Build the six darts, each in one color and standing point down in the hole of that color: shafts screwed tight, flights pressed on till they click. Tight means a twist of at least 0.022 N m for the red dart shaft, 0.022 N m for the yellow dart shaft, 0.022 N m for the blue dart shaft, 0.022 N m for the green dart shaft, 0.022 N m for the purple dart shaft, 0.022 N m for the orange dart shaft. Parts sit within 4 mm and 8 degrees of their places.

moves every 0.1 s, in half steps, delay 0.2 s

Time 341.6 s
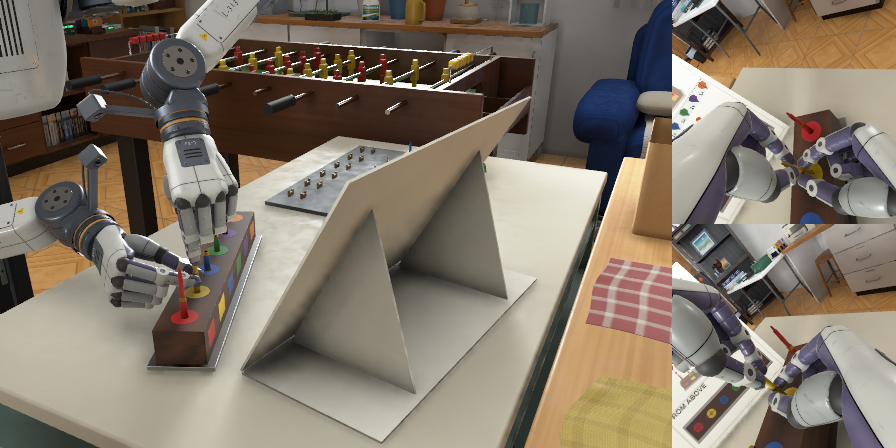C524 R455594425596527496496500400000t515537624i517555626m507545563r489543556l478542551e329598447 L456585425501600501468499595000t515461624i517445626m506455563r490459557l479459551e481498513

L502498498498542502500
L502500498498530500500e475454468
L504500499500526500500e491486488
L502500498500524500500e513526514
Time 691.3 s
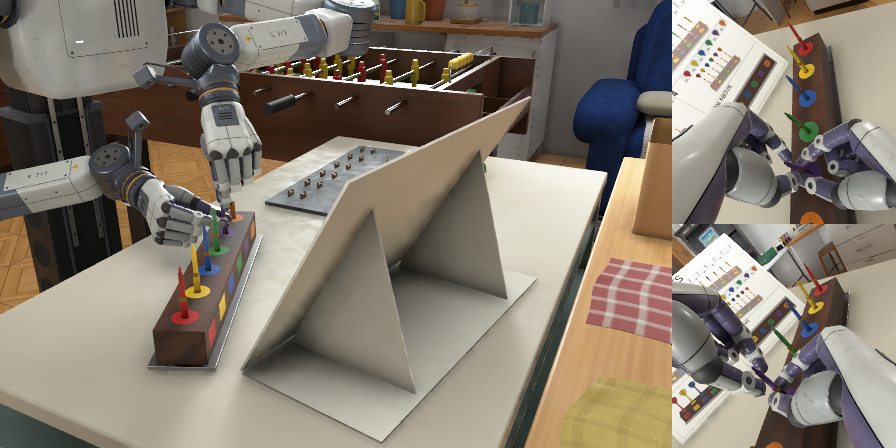C524 R456594470596528497497500400000t515537625i516555625m506545564r490542557l478541553e330594489 L458585470499600500454500589004t515467625i516440626m506456575r490460566l479461559e504533557

L500502502502480498500
hold
L500500500502500500500
hold
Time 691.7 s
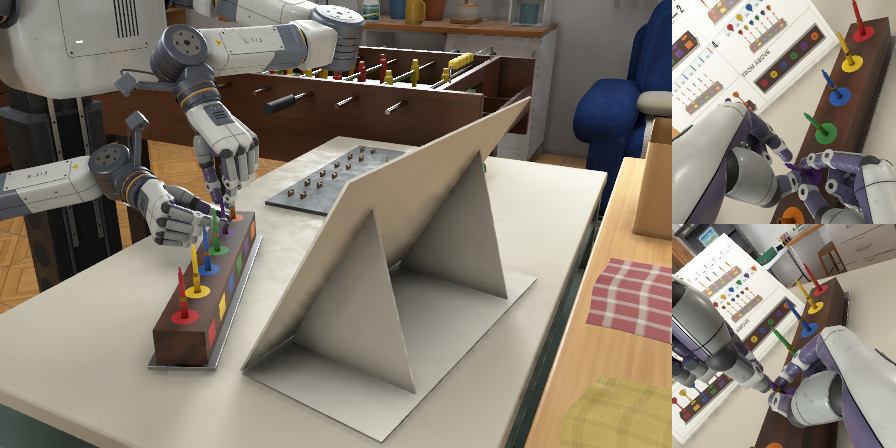C524 R456594470596527497497501400000t515537625i516555625m506545564r490542557l478541553e330594489 L458585470500600499427501568004t515467625i516440626m506456575r490460566l479461559e499538547

R500500500 L500500500
R502500502
hold
hold
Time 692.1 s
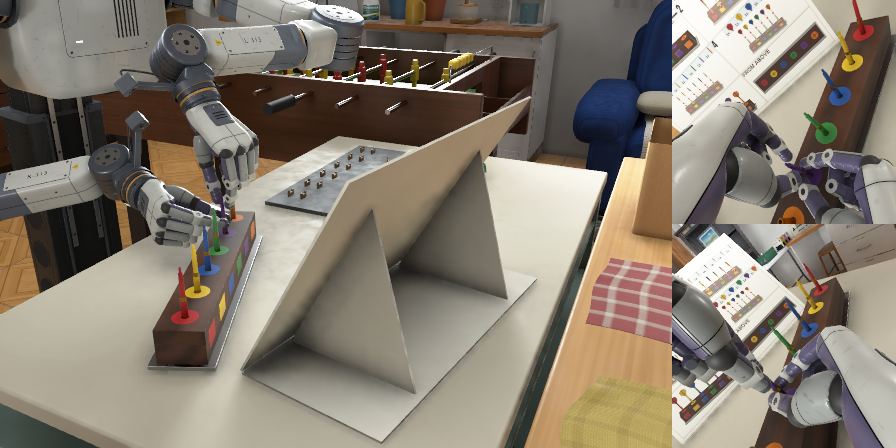C524 R456594470596527497497501400000t515537625i516555625m506545564r490542557l478541553e330594489 L458585470500600499427501568004t515467625i516440626m506456575r490460566l479461559e499538547

hold
Rt501511496i502490496l500501499 Lt500494500i500506500
Rt501512496i502489496m500500499r500501499
Li501506500
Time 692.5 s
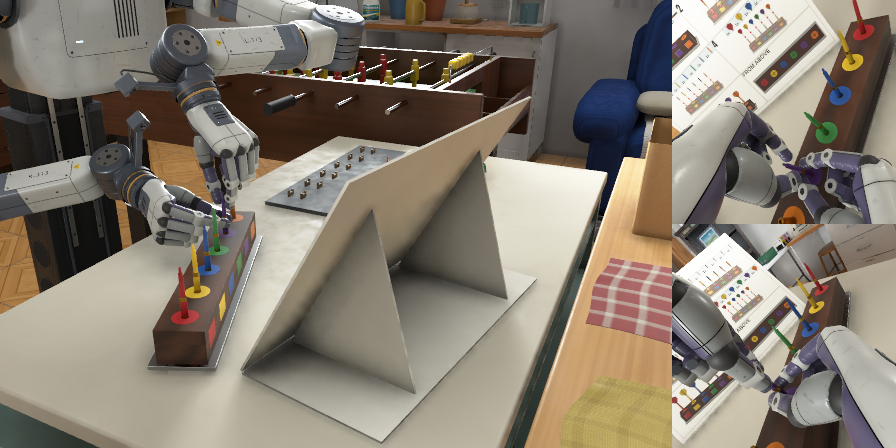C524 R457594470596528497497500400000t515537625i516555625m506545564r490542557l478541552e331594490 L458585470500600499427501568004t515467625i516440626m506456575r490460566l479461559e499538547

Rr500501499 Lt500494500i501506500
Rm500500499l500500499 Lt500496498i501505498m500500499
Lt501491497i501509497m500500497r500500497l500499498
Lt502489495i502511495l501500497
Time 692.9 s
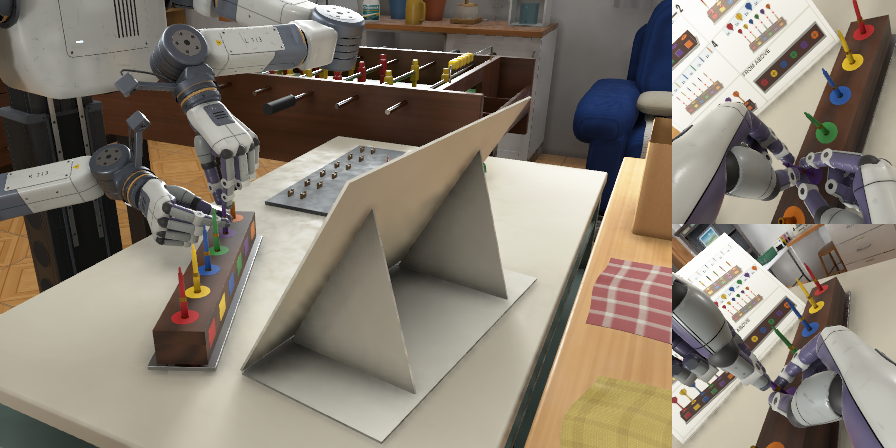C524 R457594470596528497497501400000t515538624i517555625m506545564r490543556l478542552e331594490 L458585470500600499427501568000t515462625i516445626m506456575r490460566l479461559e499538547

Lm500500497
L500500500500510500500t501489496i502512496m500500497r500500497l501500497e507490507
L502500498500538500500m500500497e520480527
L502498500500562500500t501488496m500500497r500500497l500500498
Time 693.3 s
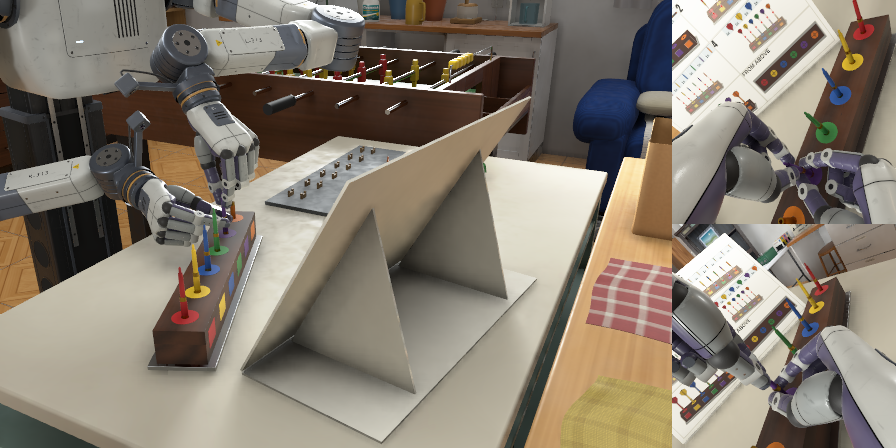C524 R457594470596527497497501400000t515538624i517555625m506545563r490543556l478542551e331594490 L458585470500600499427500568000t515461624i517446625m506456571r490460563l480461557e499538547

L500498500500572500500m500500497r500500497l500500498
R500500500 L500498500500562500500i502512495m500500497l500500498
L500500500500536500500m500500497r499499497l500499498
hold
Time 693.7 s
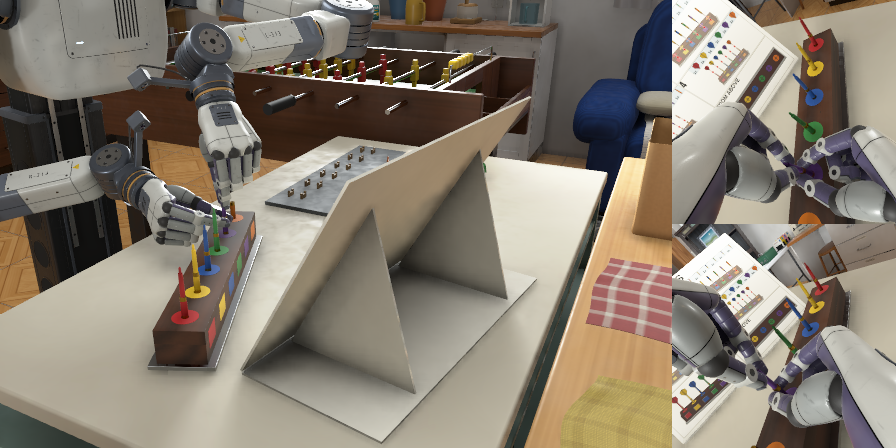C524 R457594470596527497497500400000t515538624i516555625m506545563r490543556l478542551e331595489 L458585470501600500461500592000t515461624i516446626m506456567r491460560l479461554e503533555

Lm500500497l500499499
hold
L500500500500516502500m500499498r500499499l500499499e506488511
L500500500500554502500
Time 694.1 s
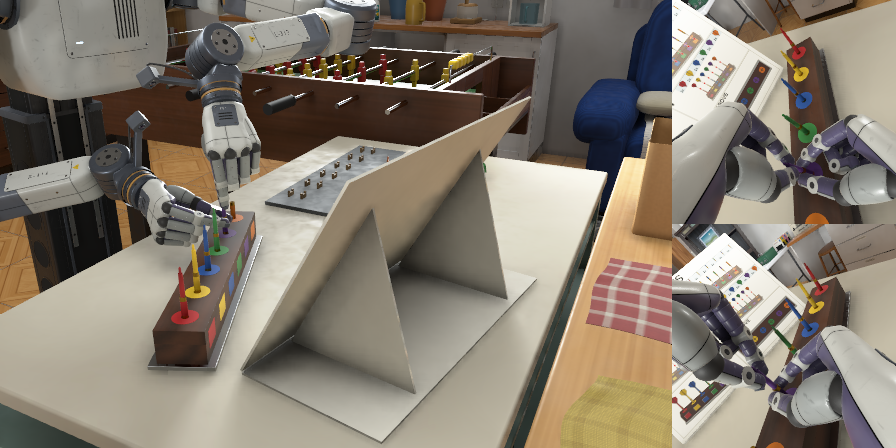C524 R457594470596527497497501400000t515538624i517555625m506545563r490543556l478542551e331595489 L458585470501600500471500596000t515461624i516446625m506456564r490459557l479460552e505532558

L500500500500584500500e518446529
L500500500500588500500r500499499l500499499
L502498500500580500500
L500500498500576502500
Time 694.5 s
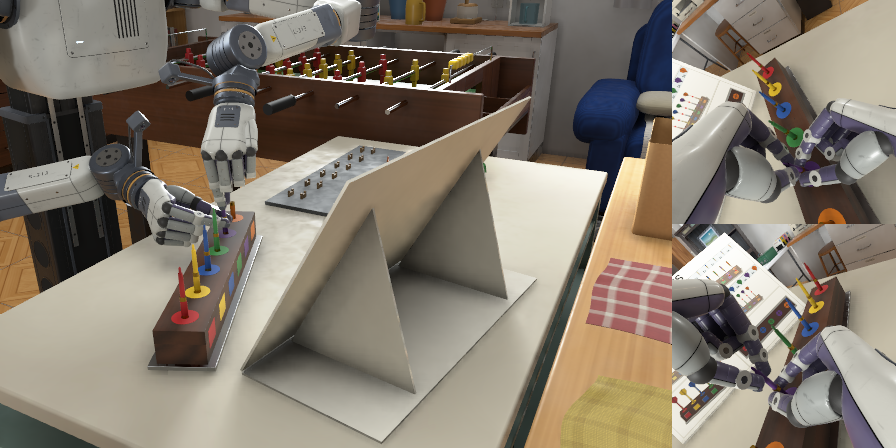C524 R457594470596528497497500400000t515538624i517555625m506545563r490543556l478542551e331594490 L458585470501600500511500599000t515461624i516446625m506455563r490458557l478459551e507527562

L500500498500574502500
L500498498500574502500e493526485
L500498500498576502500e488550480
L498500500500588500500
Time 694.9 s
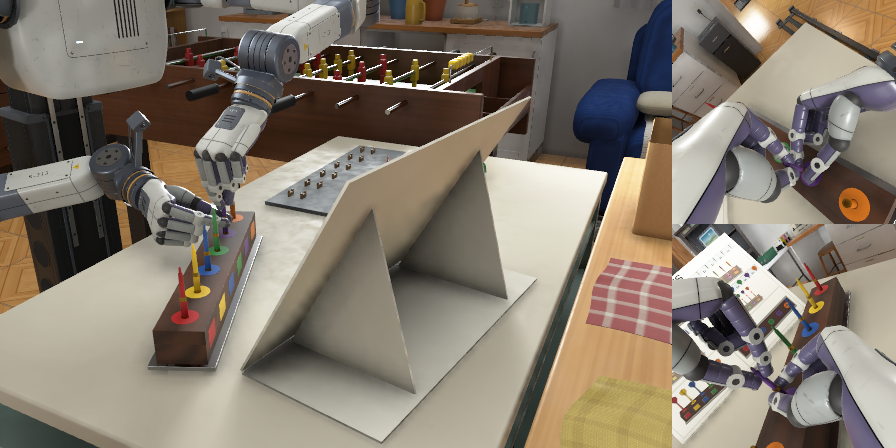C524 R457594470596528497497500400000t515537624i517555625m506545563r490543556l478542551e331594490 L458585470501600500560499580000t515461624i516446625m506455563r490458556l478458551e508521561

L498500500500600500500
L498500498500610500500
L498500498500614500500e452502408
L498500500500616498500
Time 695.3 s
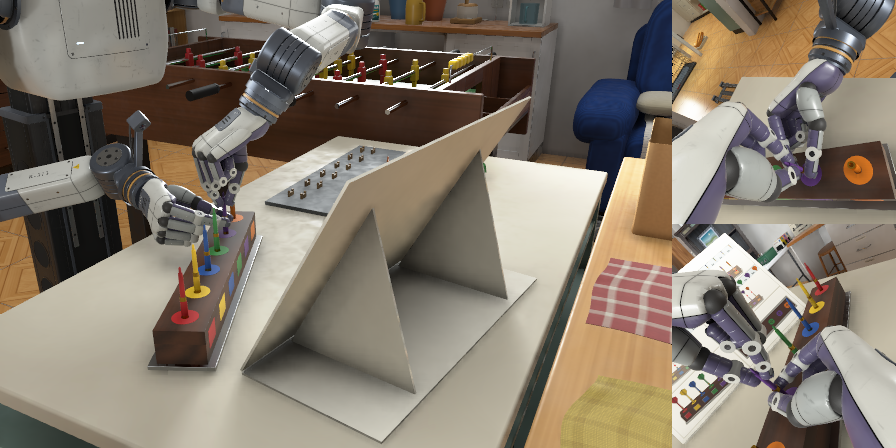C524 R457594470596528497496500400000t515537625i517554625m506545563r490543556l478542551e331595490 L458585470500600500596500527000t517461624i516446625m506455563r490458556l478458551e504530553

L498500500500614498500
L500500500502616498500e435484413
L500500502502614498500t499493498i501508498r500499500
L503498504502616498500t502498500i501503499l501501501e443472434
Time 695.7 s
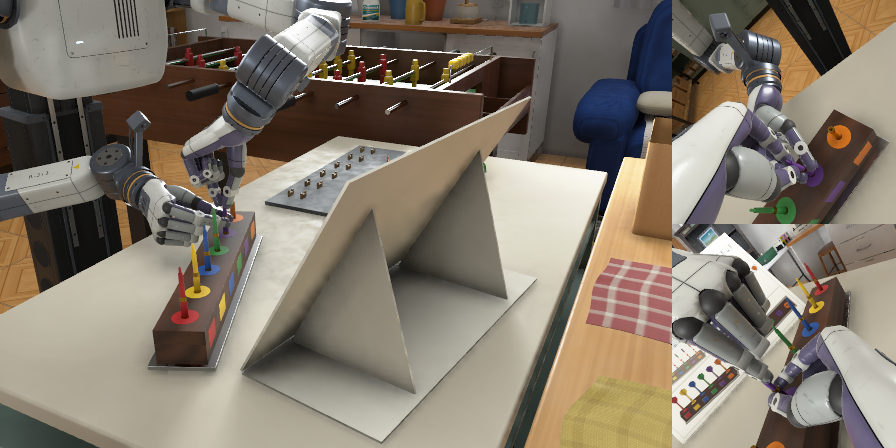C524 R457594470596527497496501400000t515536625i517554625m506545563r490543556l478542551e331595490 L457585470499600499586500448000t515459624i517448625m506455563r490458556l478458551e493530534

L503500504502612498500t502499500m500500502r500500502l501501502
L504500501502578498500i501505498m500501503
L504500501502534498500t502497499i501507498
L506500499500508498500t502495498i501508497m500500501
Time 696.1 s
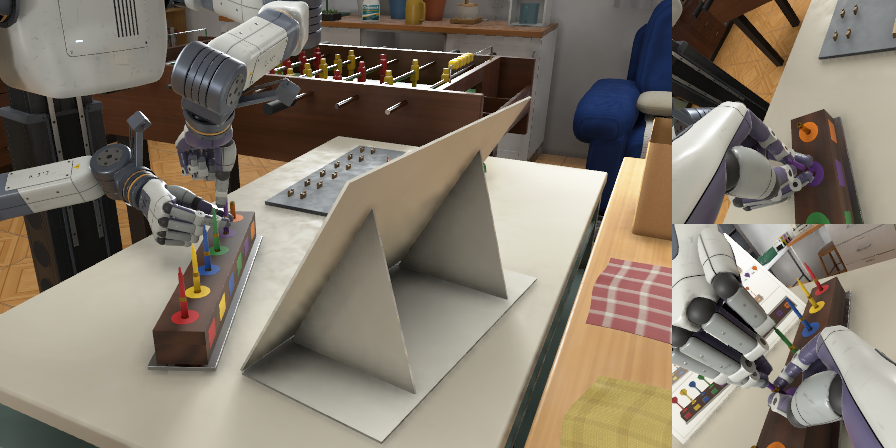C524 R457594470596527497497500400000t515536625i517554625m506545563r490543556l478542551e331594490 L457585470499600500523500403000t514457623i517447625m506455564r490457557l478459552e482525521

Lt502494498i502509497m500499498r500500499l500500499
Rt501514495 Lm500500498
Lt501498499i501504499m500500499
Lt500501500i499499500m500501501r500500501l500500501
L506500501t500504501i499497500r500500501
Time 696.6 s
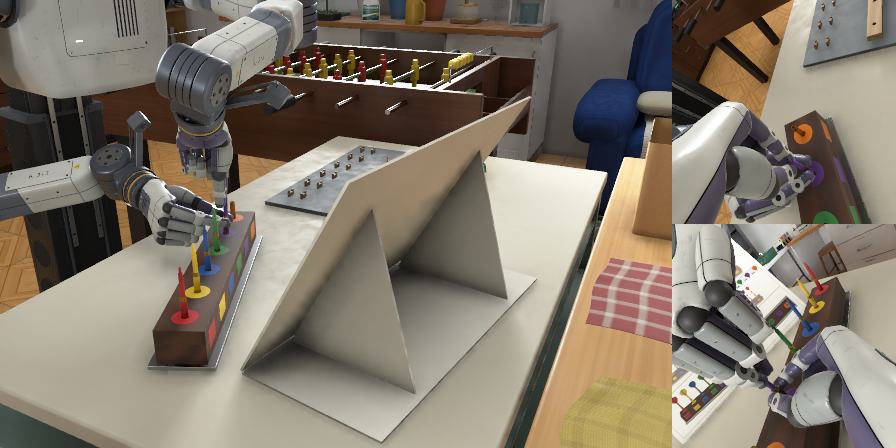C524 R457594470596527497497500400000t515537625i517554625m506545563r490543556l478542551e331594490 L457585470500600500515500401000t514457623i517447626m506455564r490458557l478459552e480525519

Lt500506501i499495500
Lt501508501i499494500m500500502r500501502l500500502
Lt502508500i499494499m500500502r500501505l500500503
Lt502506500i500497500m500501507r500500504l501502505
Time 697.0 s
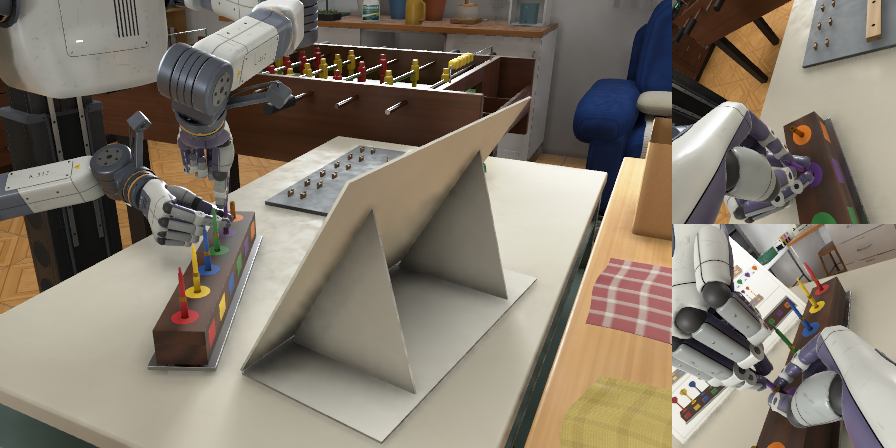C524 R457594470596528497497500400000t515537624i517555625m506545563r490543556l478542551e331594490 L458585470500600500515500401000t513461624i516444626m506456565r490458558l478459553e481524520

L498500498500496500500t501502500r500500504
L500500498500464500500m500500505l500500502e510504510
L500502498498424500500m500500502r500500502l500500502
L502500500498396500500m500499502r500500502e543520542
